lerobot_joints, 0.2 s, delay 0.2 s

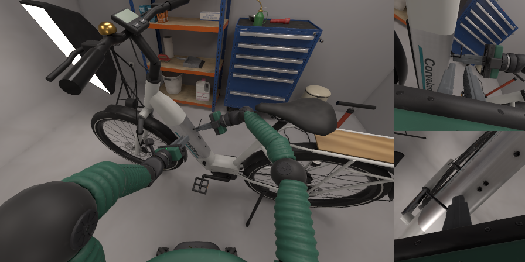R joints 20 72 58 42 2 62 37, 716 -8 667, 21 81 -54, -54 -36 -76, 0. L joints -19 14 -15 134 -31 -47 47, 587 58 725, 86 -43 -26, -28 -85 45, 18. Torso joints 244. Base. Head 0 44. Camera 115 0 1235, 72 0 -70, 0 -100 0
{"right_j1.pos": 20.2, "right_j2.pos": 71.7, "right_j3.pos": 58.0, "right_j4.pos": 42.5, "right_j5.pos": 1.9, "right_j6.pos": 62.0, "right_j7.pos": 37.1, "right_grip.pos": 0, "left_j1.pos": -19.5, "left_j2.pos": 13.6, "left_j3.pos": -15.3, "left_j4.pos": 134.5, "left_j5.pos": -30.8, "left_j6.pos": -46.9, "left_j7.pos": 47.3, "left_grip.pos": 16, "t1.pos": 243.9, "forward.pos": 0.0, "left.pos": 0.0, "turn_left.pos": 0.0, "pan.pos": 0.1, "tilt.pos": 44.0}

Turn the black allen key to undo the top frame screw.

{"right_j1.pos": 24.9, "right_j2.pos": 68.6, "right_j3.pos": 59.6, "right_j4.pos": 53.3, "right_j5.pos": 3.8, "right_j6.pos": 50.3, "right_j7.pos": 37.3, "right_grip.pos": 0, "left_j1.pos": -19.4, "left_j2.pos": 13.6, "left_j3.pos": -15.3, "left_j4.pos": 134.5, "left_j5.pos": -30.9, "left_j6.pos": -47.0, "left_j7.pos": 47.3, "left_grip.pos": 16, "t1.pos": 243.9, "forward.pos": 0.3, "left.pos": 0.0, "turn_left.pos": 0.0, "pan.pos": 0.0, "tilt.pos": 44.0}
